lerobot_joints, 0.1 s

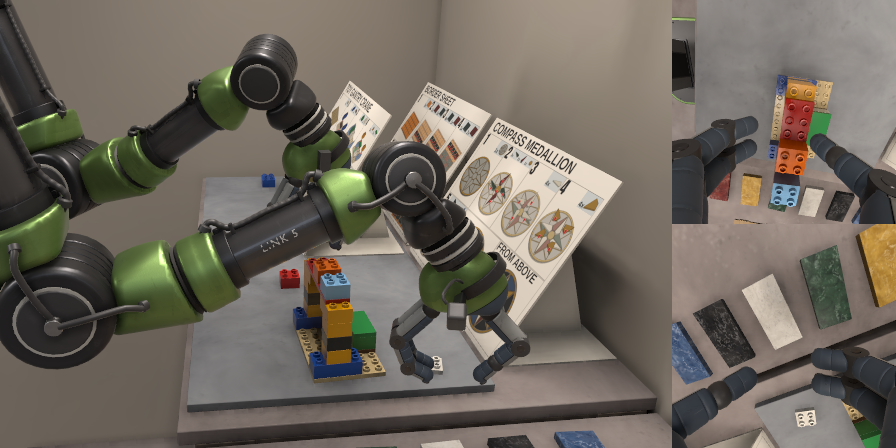R joints 6 11 103 -15 -77 -158, 581 -299 89, 0 0 -100, -88 48 0, 42, tips 0 -30 129, 12 29 130, -12 29 130. L joints -36 16 110 -20 -92 -154, 500 -43 163, -3 0 -100, 100 -6 -3, 46, tips 0 32 145, 12 -31 146, -12 -31 147. Torso joints 646. Base. Camera 239 -845 495, 32 88 -34, 94 -33 3
{"right_j1.pos": 5.6, "right_j2.pos": 11.4, "right_j3.pos": 102.8, "right_j4.pos": -15.0, "right_j5.pos": -77.0, "right_j6.pos": -158.3, "right_grip.pos": 33, "right_thumb_x.pos": 0.0, "right_thumb_y.pos": -29.7, "right_thumb_z.pos": 129.2, "right_index_x.pos": 11.5, "right_index_y.pos": 29.1, "right_index_z.pos": 130.5, "right_middle_x.pos": -11.5, "right_middle_y.pos": 28.9, "right_middle_z.pos": 130.5, "left_j1.pos": -36.2, "left_j2.pos": 15.7, "left_j3.pos": 110.5, "left_j4.pos": -19.7, "left_j5.pos": -92.0, "left_j6.pos": -153.9, "left_grip.pos": 36, "left_thumb_x.pos": 0.0, "left_thumb_y.pos": 31.9, "left_thumb_z.pos": 145.2, "left_index_x.pos": 11.5, "left_index_y.pos": -31.0, "left_index_z.pos": 146.4, "left_middle_x.pos": -11.5, "left_middle_y.pos": -31.4, "left_middle_z.pos": 146.8, "t1.pos": 646.3, "forward.pos": 0.0, "left.pos": 0.0, "turn_left.pos": 0.0}

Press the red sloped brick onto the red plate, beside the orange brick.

{"right_j1.pos": 5.6, "right_j2.pos": 11.3, "right_j3.pos": 102.8, "right_j4.pos": -15.1, "right_j5.pos": -77.0, "right_j6.pos": -158.3, "right_grip.pos": 33, "right_thumb_x.pos": 0.0, "right_thumb_y.pos": -29.8, "right_thumb_z.pos": 128.4, "right_index_x.pos": 11.5, "right_index_y.pos": 28.8, "right_index_z.pos": 130.4, "right_middle_x.pos": -11.5, "right_middle_y.pos": 28.6, "right_middle_z.pos": 130.4, "left_j1.pos": -30.8, "left_j2.pos": 7.2, "left_j3.pos": 117.9, "left_j4.pos": -20.2, "left_j5.pos": -90.9, "left_j6.pos": -153.7, "left_grip.pos": 37, "left_thumb_x.pos": 0.0, "left_thumb_y.pos": 32.5, "left_thumb_z.pos": 145.3, "left_index_x.pos": 11.5, "left_index_y.pos": -31.2, "left_index_z.pos": 146.4, "left_middle_x.pos": -11.5, "left_middle_y.pos": -31.8, "left_middle_z.pos": 146.7, "t1.pos": 646.3, "forward.pos": 0.0, "left.pos": 0.0, "turn_left.pos": 0.0}
